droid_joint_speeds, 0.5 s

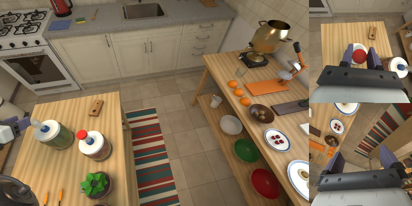R joints 93 55 -76 71 88 -103 107, 598 -459 428, 4 4 -100, -100 0 -4, 94. L joints -1 132 -96 136 -65 -60 -1, 130 610 298, 70 39 -59, 48 -88 0, 38. Torso joints 480. Base. Camera 220 38 777, 47 30 -83, 54 -84 0

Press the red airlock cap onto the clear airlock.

[0.00, 0.00, 0.00, 0.00, 0.00, 0.00, 0.00, 0.00, -0.01, -0.04, 0.14, -0.07, 0.11, 0.10, -0.01, 0.70, 0.000, 0.000, 0.000, 0.000]
